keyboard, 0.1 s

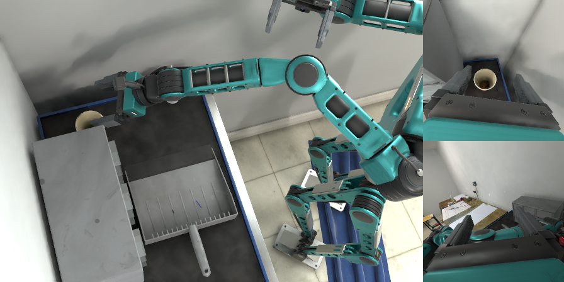R 260 897 586, -31 9 -95, -95 6 32, 94. L -148 1199 550, -81 59 1, 1 0 100, 94. Camera 1373, 10 93 36, 99 -10 0

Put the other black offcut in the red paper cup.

esc
